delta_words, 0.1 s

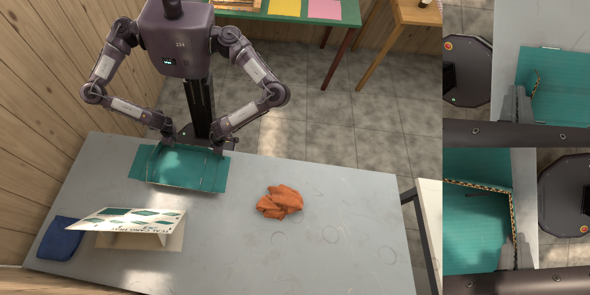R -309 1192 664, -1 100 -4, 17 4 98, 2. L -40 1188 609, 0 100 0, -16 0 -99, 1. Base. Camera 1231, -2 88 47, 100 3 0

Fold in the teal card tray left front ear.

R away 1 tipaway 0 close 2 L left 12 near 24 tipaway 0 open 5 B500500500
